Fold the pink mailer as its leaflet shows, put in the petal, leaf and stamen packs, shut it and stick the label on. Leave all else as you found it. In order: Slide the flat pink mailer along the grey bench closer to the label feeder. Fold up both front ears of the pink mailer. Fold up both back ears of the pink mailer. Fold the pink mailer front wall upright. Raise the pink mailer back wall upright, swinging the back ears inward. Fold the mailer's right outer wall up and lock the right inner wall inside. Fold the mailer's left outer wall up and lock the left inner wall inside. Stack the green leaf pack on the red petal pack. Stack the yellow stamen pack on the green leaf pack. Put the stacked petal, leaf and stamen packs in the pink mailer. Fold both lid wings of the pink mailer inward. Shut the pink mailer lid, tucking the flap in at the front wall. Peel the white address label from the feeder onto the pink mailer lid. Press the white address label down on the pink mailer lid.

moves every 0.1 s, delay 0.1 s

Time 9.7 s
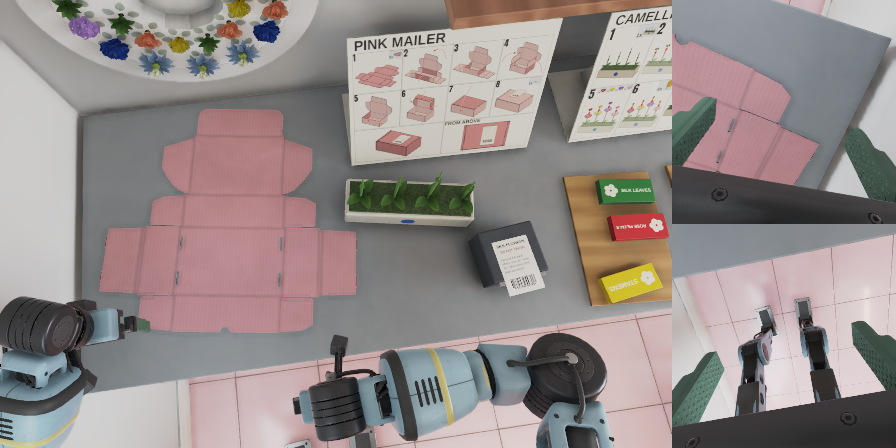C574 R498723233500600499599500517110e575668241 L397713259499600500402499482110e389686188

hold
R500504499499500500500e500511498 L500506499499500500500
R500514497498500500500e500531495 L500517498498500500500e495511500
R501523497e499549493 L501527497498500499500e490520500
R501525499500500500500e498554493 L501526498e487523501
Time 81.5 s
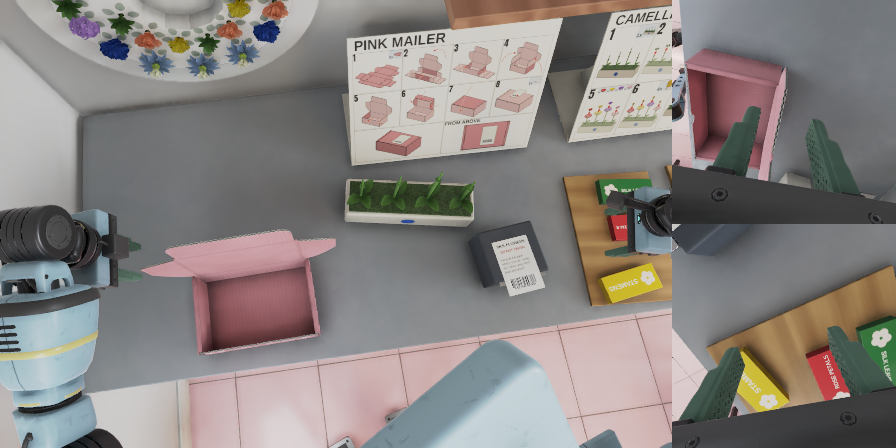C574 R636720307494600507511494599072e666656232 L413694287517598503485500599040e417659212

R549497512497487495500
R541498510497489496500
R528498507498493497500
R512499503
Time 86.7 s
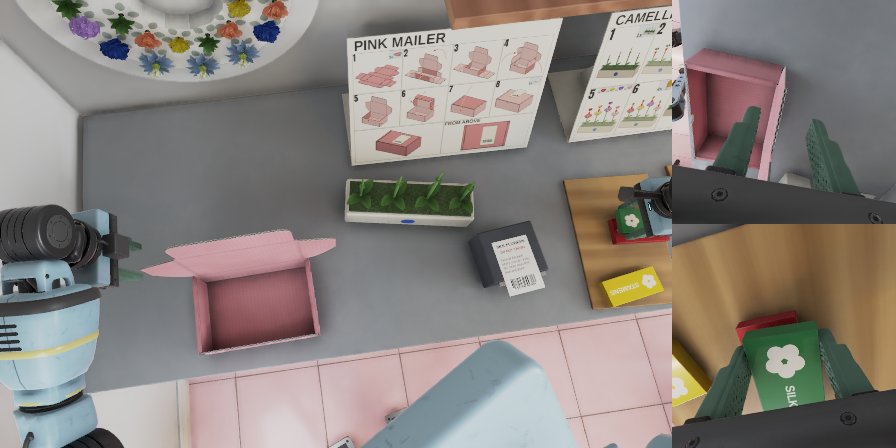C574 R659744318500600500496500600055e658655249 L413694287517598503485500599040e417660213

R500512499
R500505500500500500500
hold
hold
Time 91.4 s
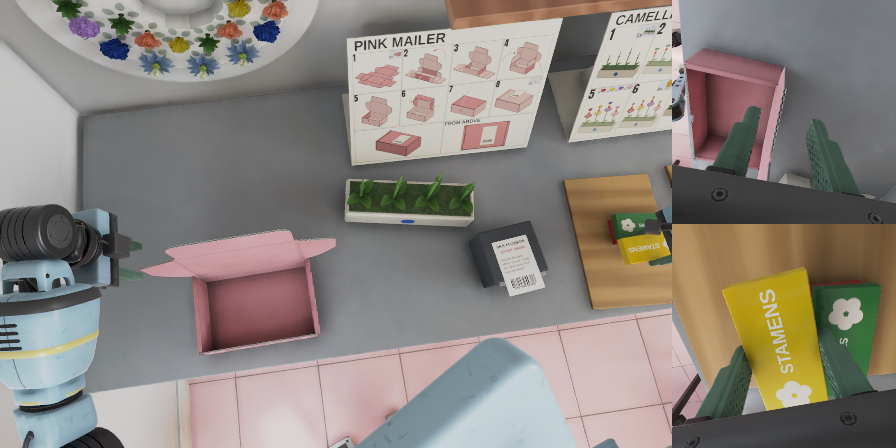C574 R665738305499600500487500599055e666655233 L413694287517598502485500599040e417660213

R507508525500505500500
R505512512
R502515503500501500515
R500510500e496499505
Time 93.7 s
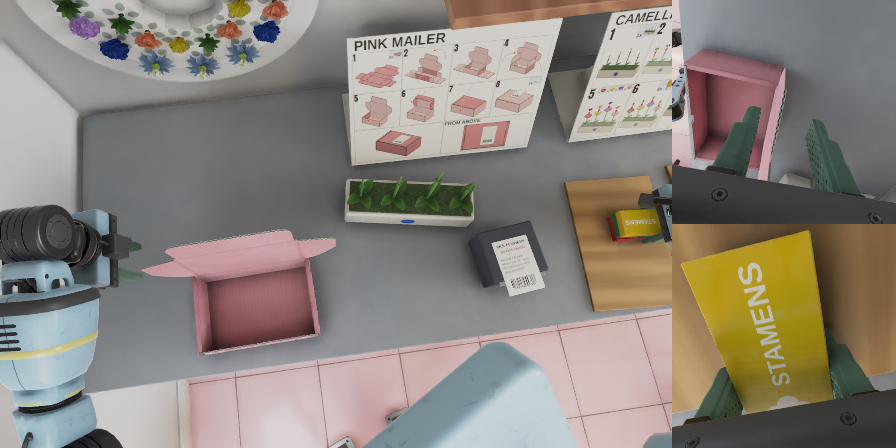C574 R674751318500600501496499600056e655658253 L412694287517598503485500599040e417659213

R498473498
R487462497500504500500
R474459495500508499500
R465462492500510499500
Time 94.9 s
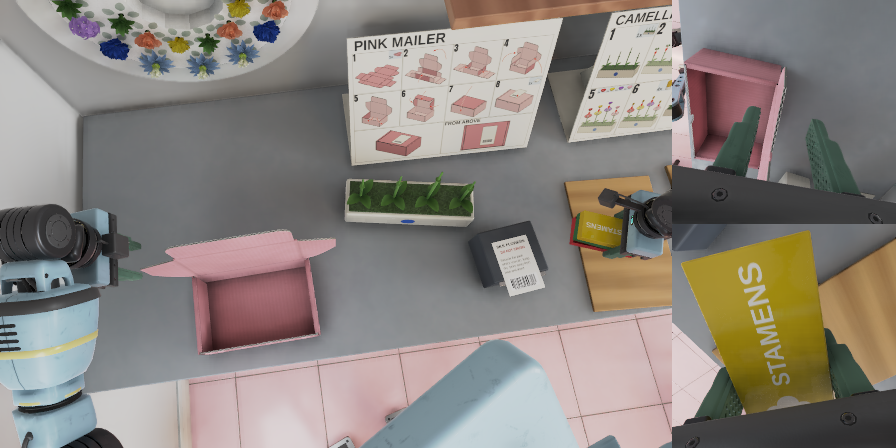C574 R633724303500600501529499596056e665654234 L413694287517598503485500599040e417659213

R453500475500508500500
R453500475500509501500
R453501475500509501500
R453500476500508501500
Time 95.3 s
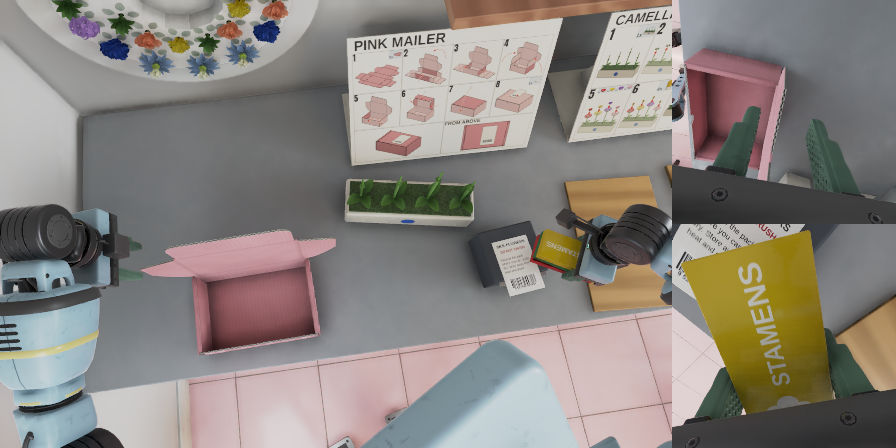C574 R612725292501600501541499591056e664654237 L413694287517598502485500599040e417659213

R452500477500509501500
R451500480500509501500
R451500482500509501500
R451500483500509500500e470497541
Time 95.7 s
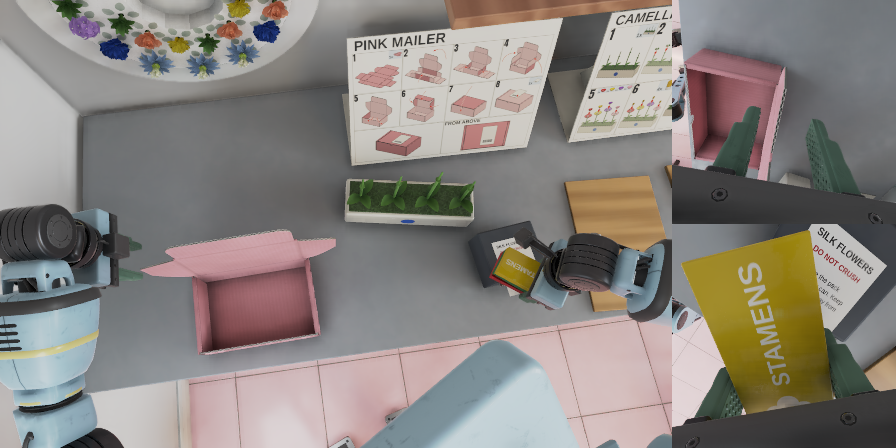C574 R590725282500600500552499585056e658654249 L413694287517598502485500599040e417659213

R450501484500510500500e464496543
R449500487500510501500e457496542
R449501488500510501500
R449501490500510501500
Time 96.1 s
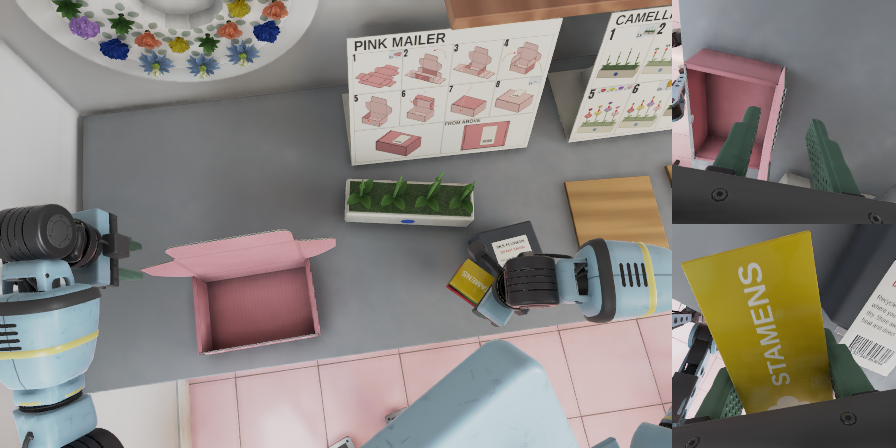C574 R568725275501600500564499577056e642652268 L413694287517598503485500599040e417659213

R448501491500510501500
R448500492500510501500e445500527
R448501493500510501500
R448501495500510500500
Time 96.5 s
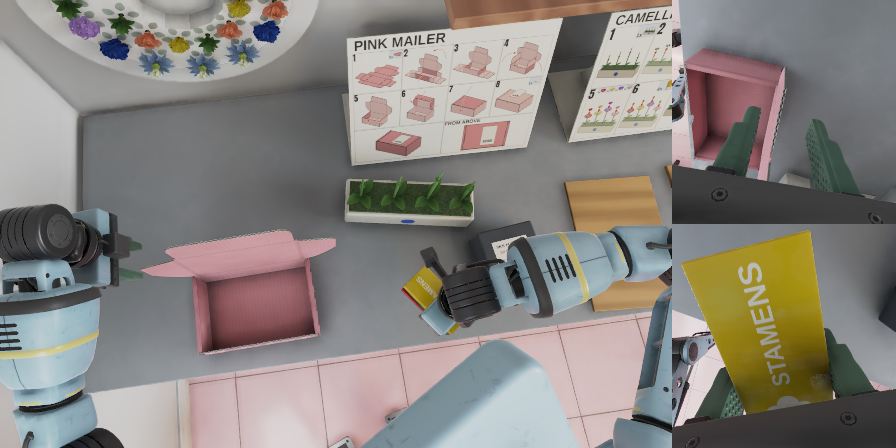C574 R545726271500600500575500566056e619653282 L413694287517598502485500599040e417659213

R447501496500509500500
R447501498500510501500
R447501499500510501500e448502503
R447501499500510501500e448501499
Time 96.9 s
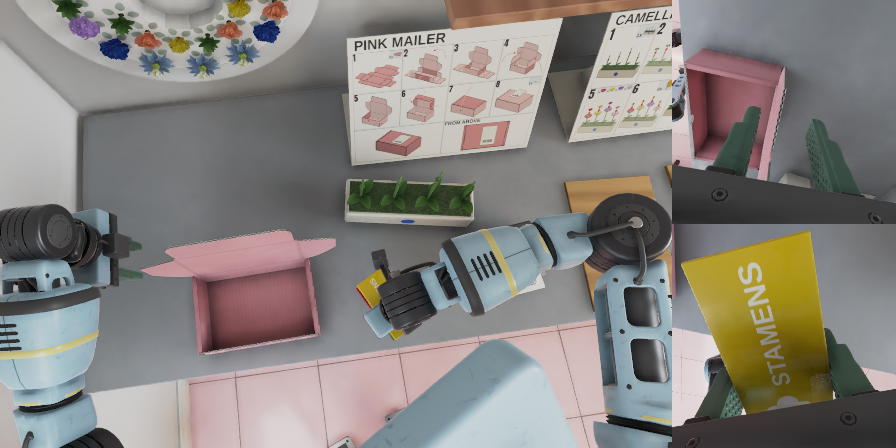C574 R521726270501600500584499554056e594656288 L413694287517598502485500599040e417659213

R447501500500510501500e450503496
R448501500500510501500
R447501500501510500500
R447501500501509500500
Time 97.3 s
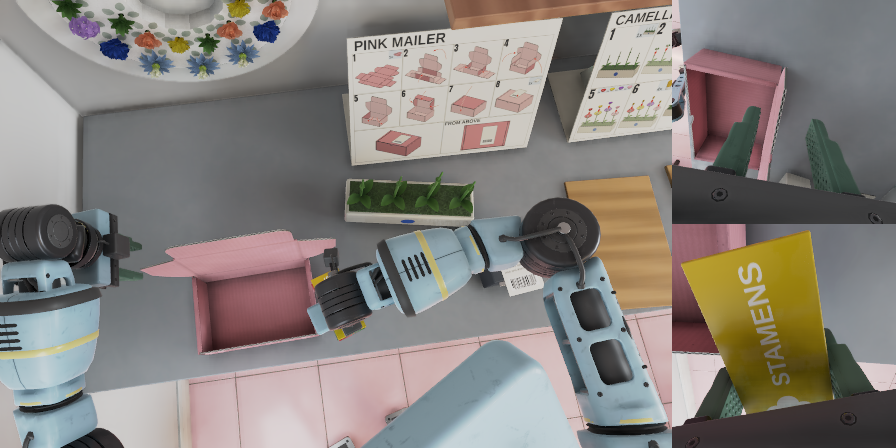C574 R498727270500600499592500540056e571657287 L413694287517598502485500599040e417659213

R448501500500509501500
R448501500500510501500e453503479
R449501500501510500500
R455501501501508500500
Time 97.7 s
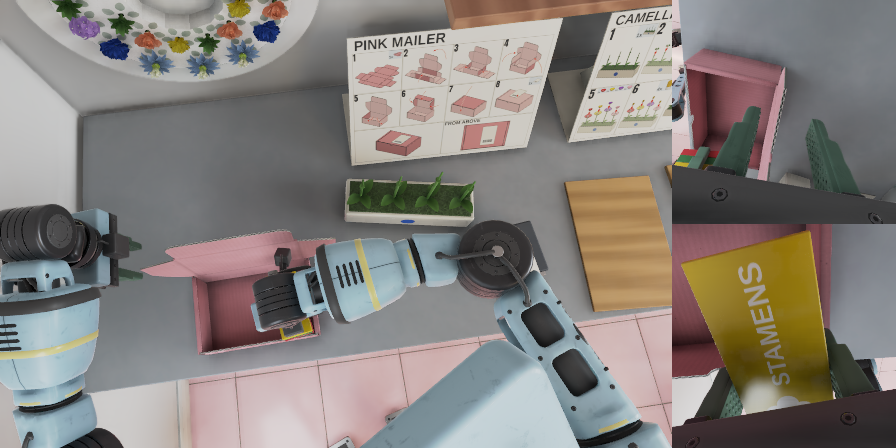C574 R474727270500600499597500526056e549659279 L413694287517598502485500599040e417659213

R466501501501506501500
R482500501501504501500
hold
hold
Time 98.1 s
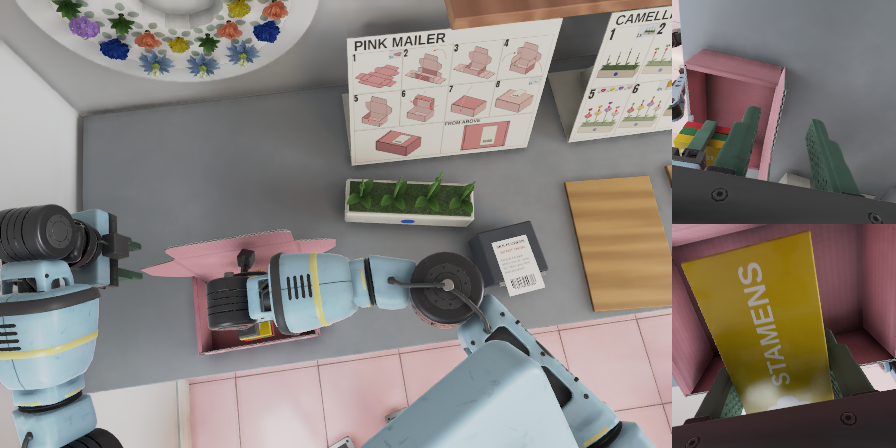C574 R459727270500600500599500516056e535661270 L412694287517598502485500599040e417659213

hold
hold
hold
R500500501
hold
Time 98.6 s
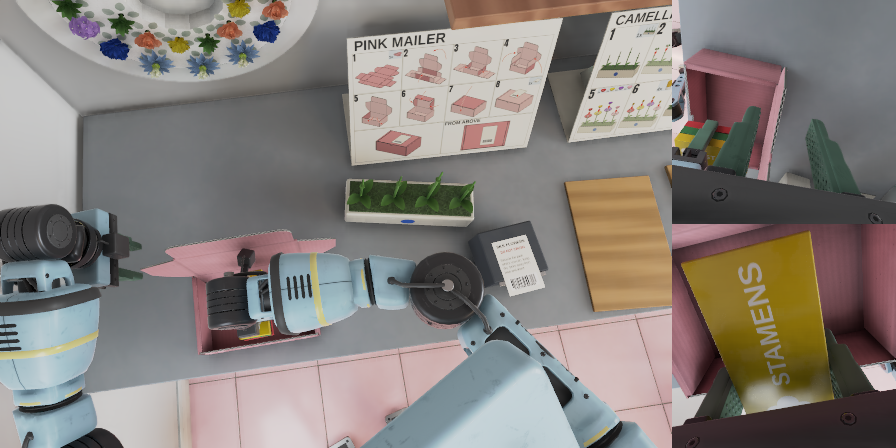C574 R459727270500600500599500516056e535661270 L413694287517598503485500599040e417659213

hold
R499499500
hold
hold
R500511500
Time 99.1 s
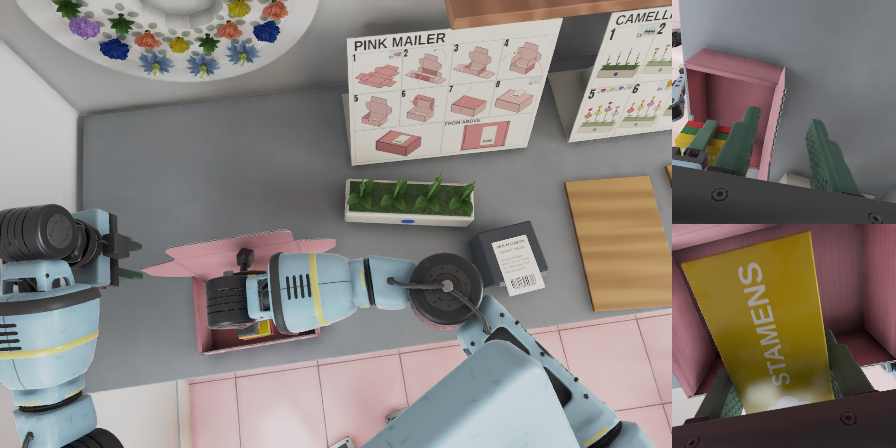C574 R459727270500600500599500516056e535661270 L413694287517598503485500599040e417659213

R500524500
R499535500
R498539500e495520491
R499538500e494519490
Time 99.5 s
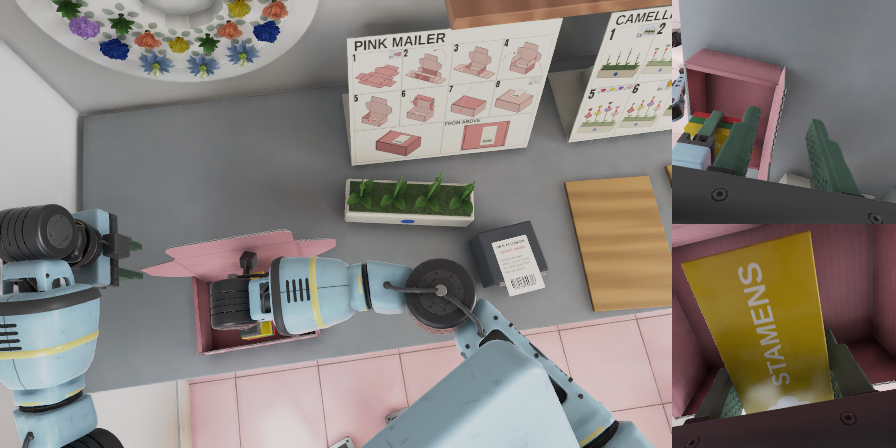C574 R459737270500600500599500516056e534666268 L413694287517598502485500599040e417659213

R499532500e495517490
R499524500e496513492
R500516500499500500516e498509495
R500507500e499504497
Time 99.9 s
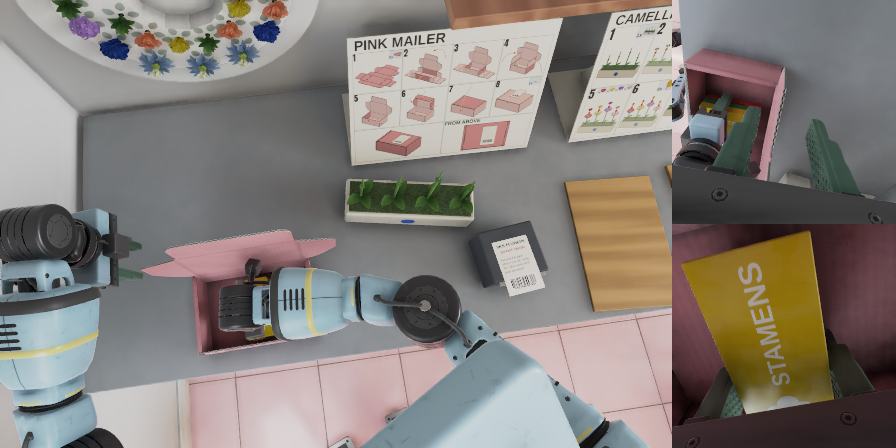C574 R459751271500600501599500516056e532674263 L413694287517598502485500599040e417659213

hold
hold
hold
hold
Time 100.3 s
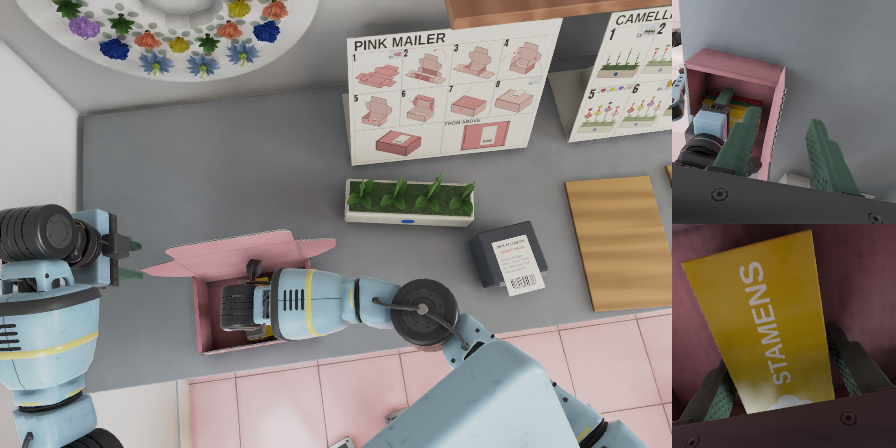C574 R459753271500600500599500516072e532675263 L413694287517598503485500599040e417659213

hold
R500487501
R500473502
R499461503
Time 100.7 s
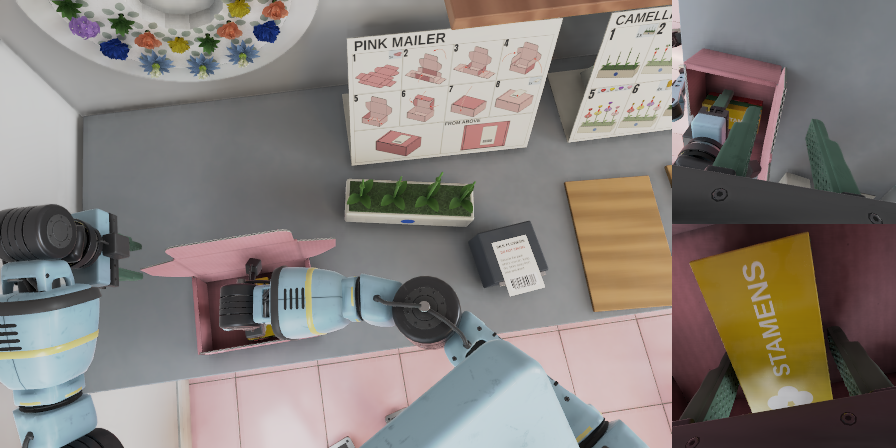C574 R459749271500600500599500516072e532674263 L413694287517598502485500599040e417659213

R502455504500499500468
R511455504501493500500e515471519
R522460503500486500500
R532469502499480500500
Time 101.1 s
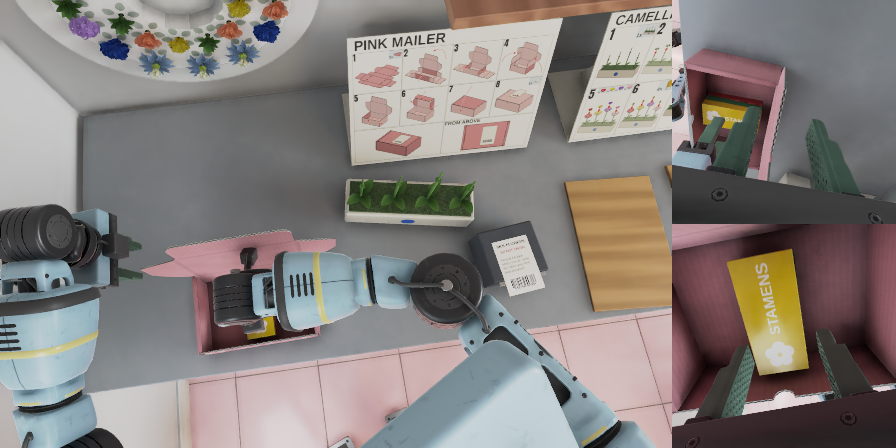C574 R462730272500600501597500524048e536663270 L412694287517598503485500599040e417659213

R539476502500475500500
R542480502500473499500
R542480502500473499500e539484519
R541480502499473500500e539484516
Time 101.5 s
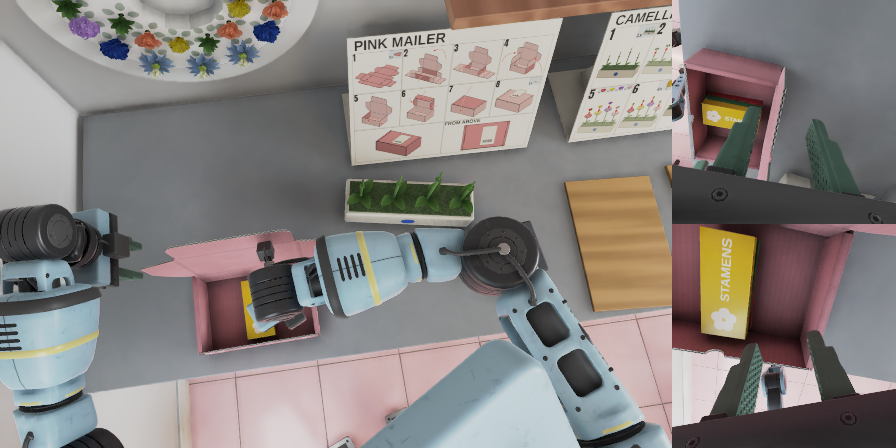C574 R479719273500600501582500558040e552656281 L413694287517598503485500599040e417659213

R540481502500474500500
R536483506501474503500
R531486511501475507500
R524489517502477511500
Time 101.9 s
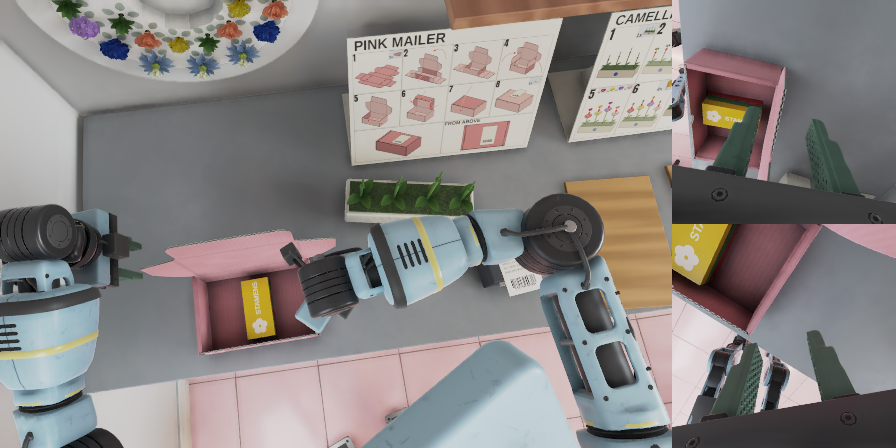C574 R495711274495600501553501585040e570650287 L413694287517598503485500599040e417659213

R517491520503479514500
R510494523503481517500
R505496525502482519500
R503497525502483520500
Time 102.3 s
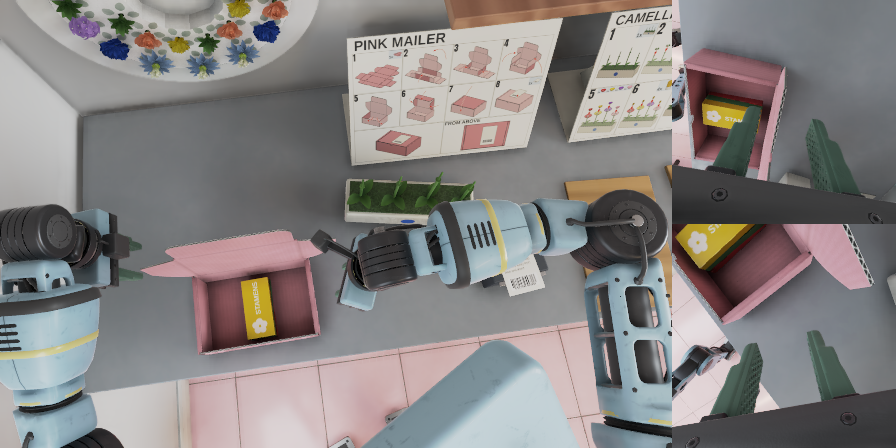C574 R502707284471596501523506597040e592652288 L413694287517598503485500599040e417659213

R502497525502484521500e539514493
R502497525502484521500e533514492
R502496525502485521500
R502496522503487519500
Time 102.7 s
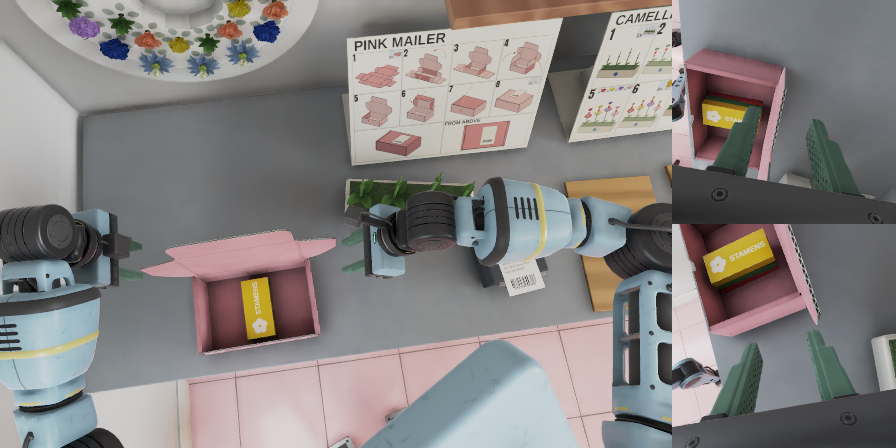C574 R503706295443582494497505600040e609658285 L413694287517598503485500599040e417659213

R502497517502489515500
R501498510501494508500
R500500503501498503500
hold
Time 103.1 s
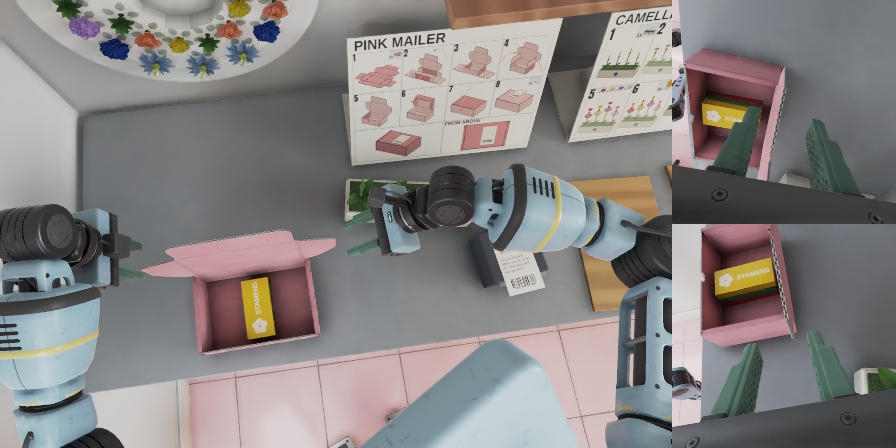C574 R504704302430571489484500599040e615665283 L413694287517598503485500599040e417659213

hold
R500500500
hold
R495503500499500499490 L501505499500500500490
R488508501498501499500 L503514498498500500500
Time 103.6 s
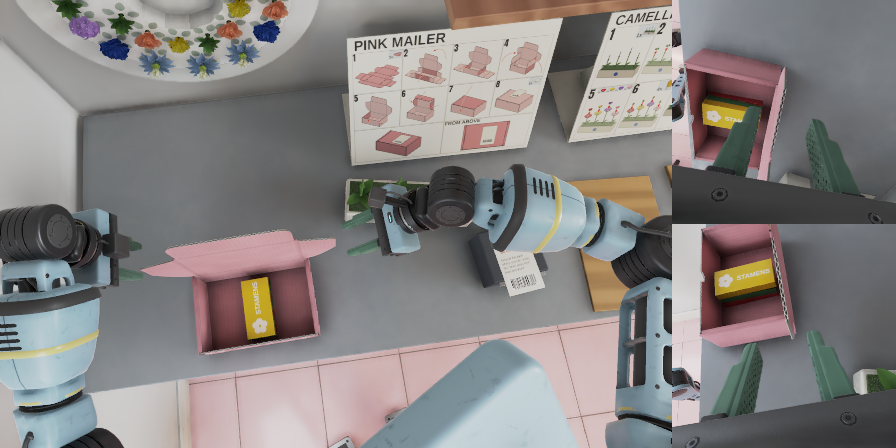C574 R504705302430571489484500599039e615665283 L413694287517598503485500599040e417659213

R482514501498501500500 L503522498
R480517499 L505525500
R480518497 L505525500
R482517496 L504523500
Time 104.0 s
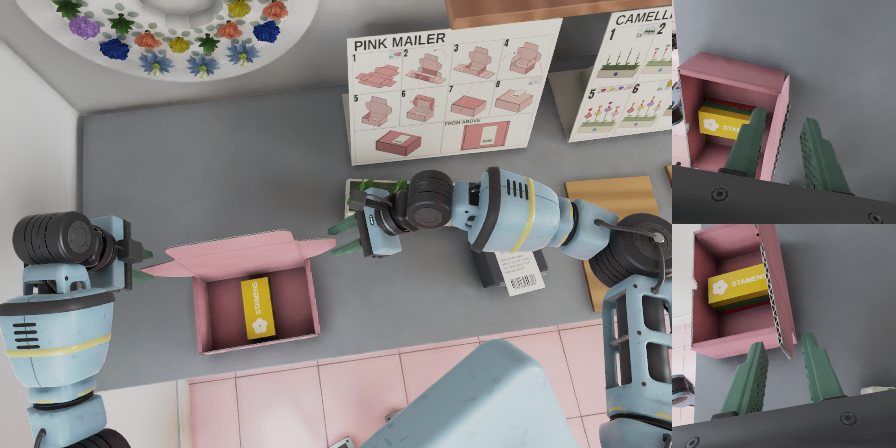C574 R496711301430571488485502599030e608668284 L414704287517599501485502599030e417664212

R488513497 L503517500
R495505499
R499500500500500500500
hold
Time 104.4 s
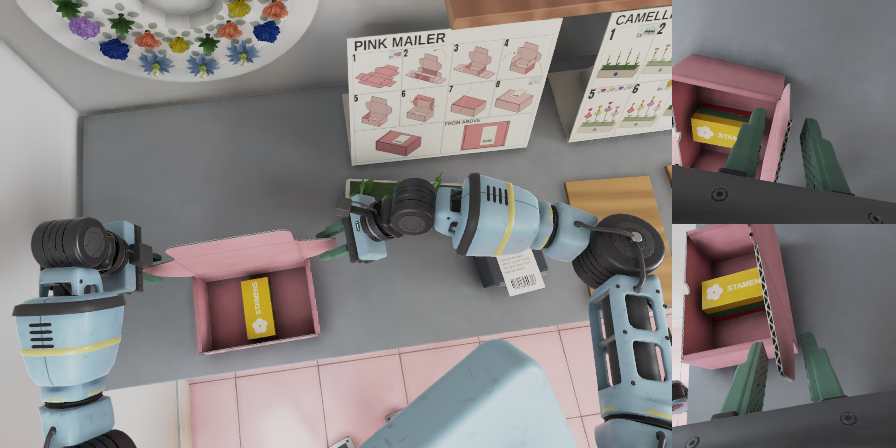C574 R492715301430571488485502599030e603671285 L415710287517598501485502599030e418668211

R500500500500500500470 L500500500500500499469
hold
hold
hold
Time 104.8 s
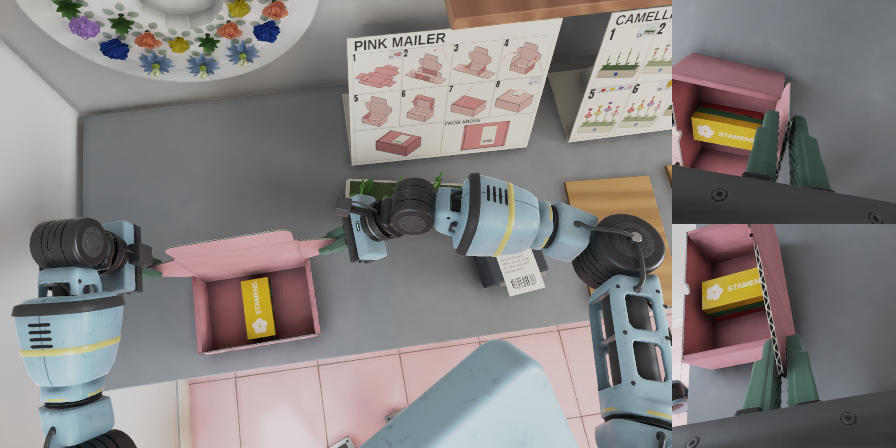C574 R492715301430571488485502599003e603671285 L415710287518598501485502599004e418668211

hold
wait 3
R501500496500510499500e506491500 L501500496500490501500
R502500492500519499500 L501500492499481501500
R501500489500522499500e508500498 L502500490499477501500
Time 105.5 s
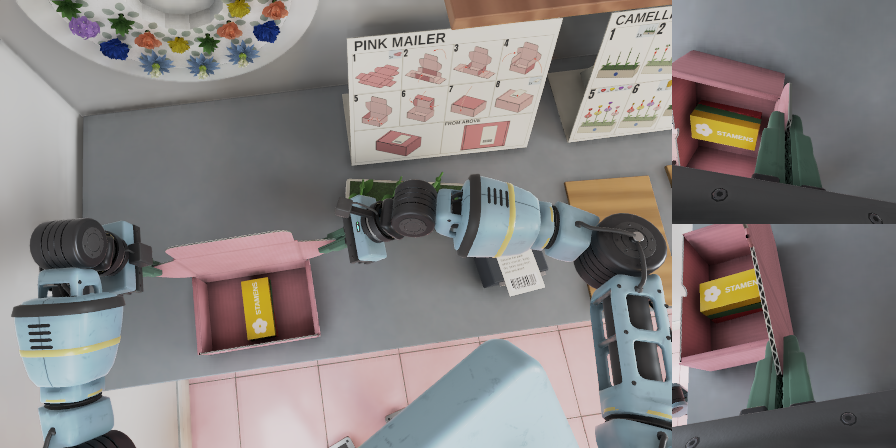C574 R492715300430571492491502600002e605669285 L416710286518598502479502598002e417669210

R500500490500523499500e503517496 L502500490499476501500
R499499492500525499500e497523495 L503499491499476501500
R497499492500528499500 L505499491499473501500
R495498491500530500500 L506499491500470501500
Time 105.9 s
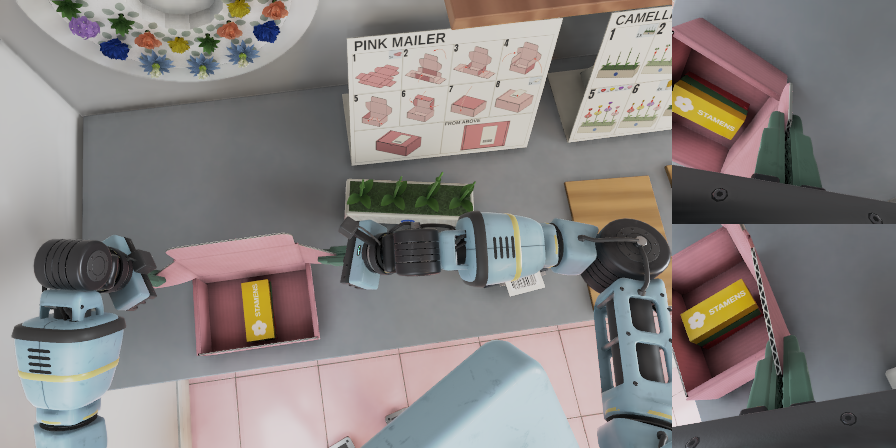C574 R492715295432572516525502597002e606674283 L417710282515599507447502585002e412674204

R494498491500531500500 L508501491499469501500
R493498492500531500500 L509500492499470500500
R491498492500531500500 L510500493499470500500
R490498492500530500500e450511496 L511501494499469501500
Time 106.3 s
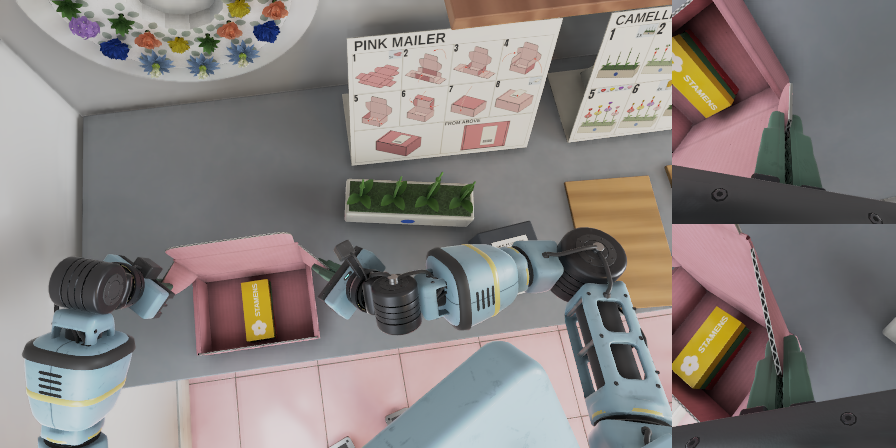C574 R490715291447573544565501576002e594683282 L421709278510599513415501553002e410679198

R489499493500530501500e449503495 L512501496499469501500e502505499
R488500495501530501500e448502491 L513501498499470500500e503504502
R488500496502528501500e451504487 L513500499500472500500e501500502
R489502496502525501500 L513503498501475500500e499499500
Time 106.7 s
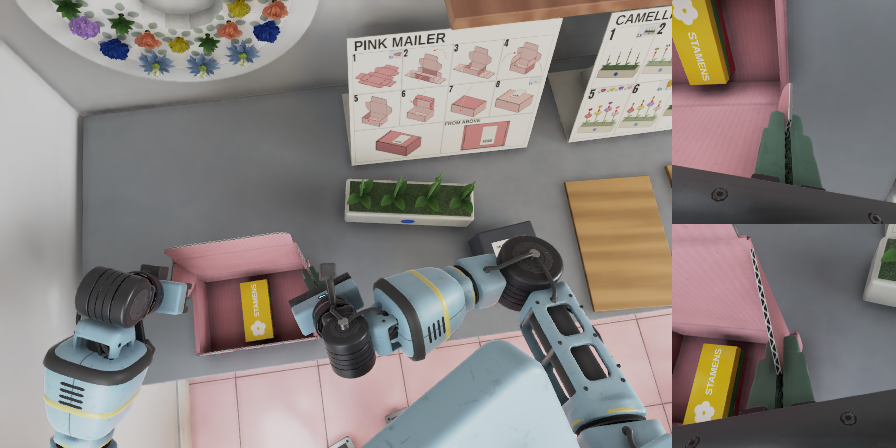C574 R485715288474573564592500538002e571686279 L426709277501599516400500508002e410681197

R492503493507518502500 L510505494506482500500
R495507490513510504500 L507509490512489500500
R498509489517504505500 L506512486516495501500
R499510489517501504500 L504513485517499501500
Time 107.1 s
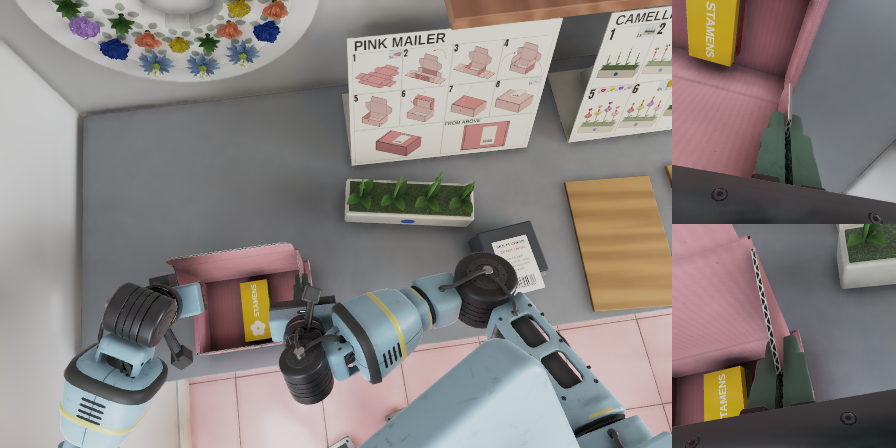C574 R482717285493564576600500510002e557689273 L429711274494596526402500479002e408684192

R499510491516499504500e497514490 L503513487515500501500
R498510492514498504500e504528483 L503512490513500501500e497517468
R500510493513499504500e510543473 L503512491513501501500
R501510493513499504500e510538473 L503513491513501502500
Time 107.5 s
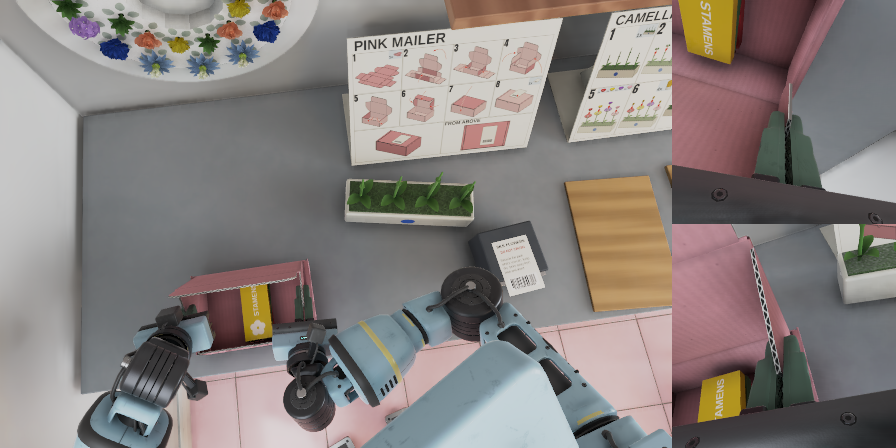C574 R483721281492542590600501509002e555696268 L430715269490586550403502477002e404692176

R501510493512499503500e507523482 L503512492512501502500
R499506496507499502500e503510491 L502508495
L501504499501501499500
L501502501499501499500
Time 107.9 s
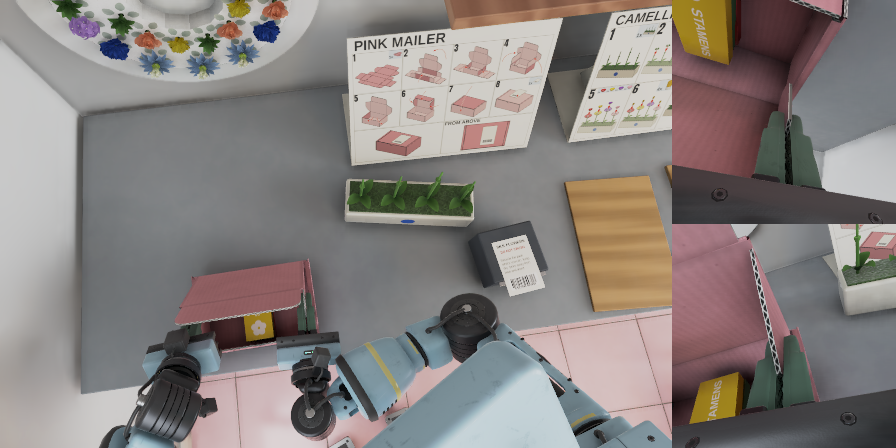C574 R483724278491525596600503509002e557707259 L431719265488576564402503478002e404696164

hold
hold
L501502501499501499518
hold
L500501501
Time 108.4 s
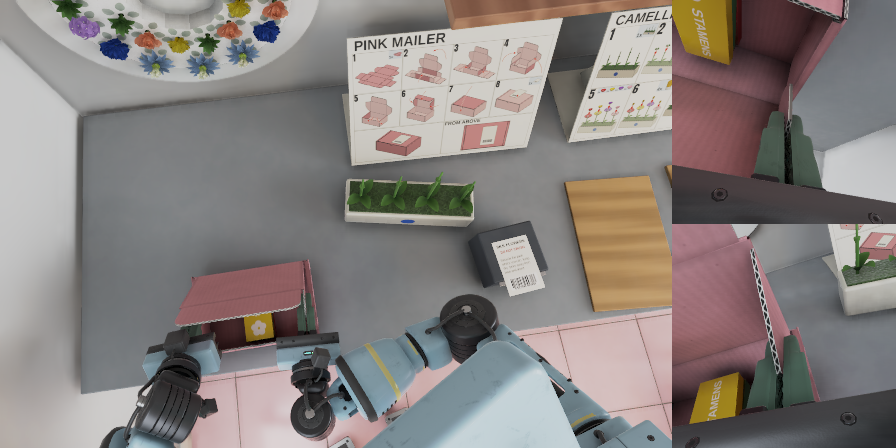C574 R483724278491526596600503509002e557707259 L431719265489576564402504478009e404696164

L500500500500500500500
L500497498
L501490491500501501500
L501480484499502501500
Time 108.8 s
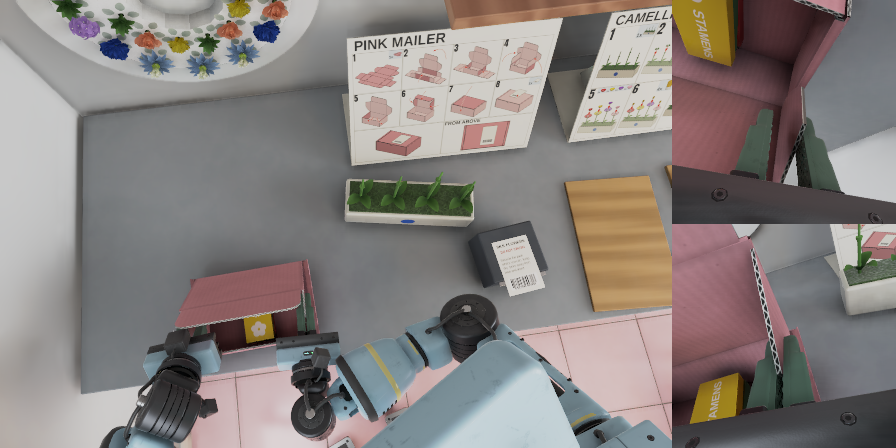C574 R483724278490526596599503510002e557707259 L431719265489577563402504478020e404696164

L498473479498504502500
L490473481495508504500
L477482493490514508500
L470489505487519510500
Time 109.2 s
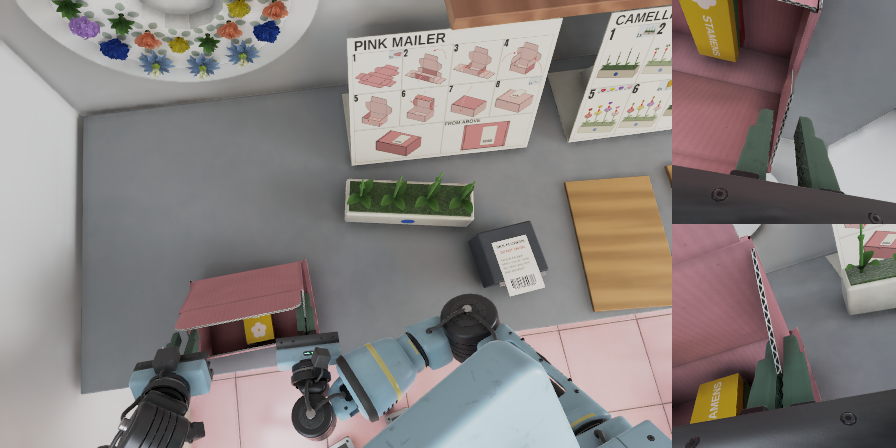C574 R483724278489526596599503510002e557707259 L430709257490578561401499485020e399689160

L476488512487521510500
L484483514487522509500
L491480515487523509500
L494478515488523509500
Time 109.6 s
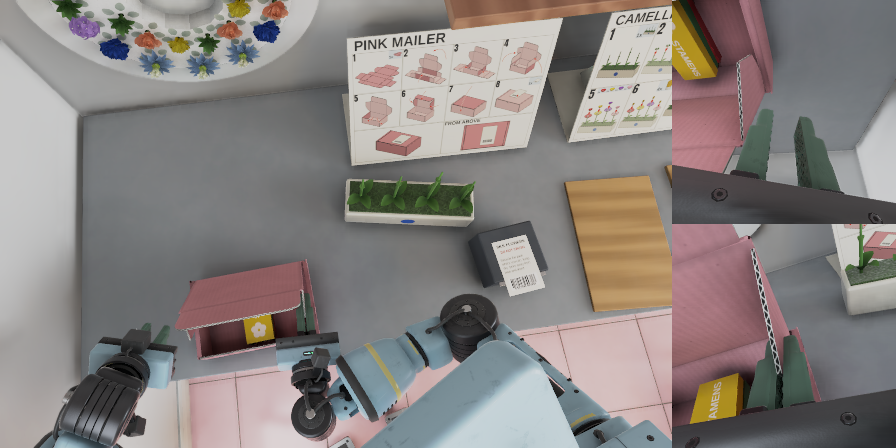C574 R483724278489525596599503510002e557707259 L420703261495588547403485518020e397680168

L495477515488523509500
L496478514489522508500
L496482512491518506500
L497487508493513505500
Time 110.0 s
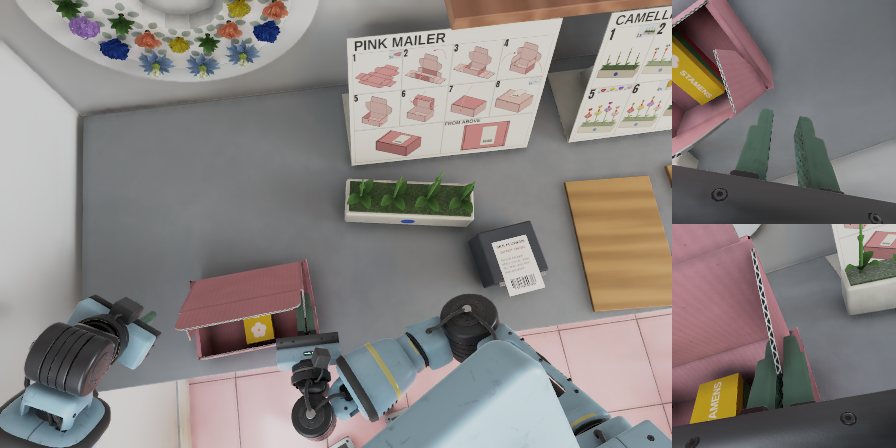C574 R483724278489525596599503510002e557707259 L417693267497595531417480553020e399672183

L498494504
hold
L500500500
hold
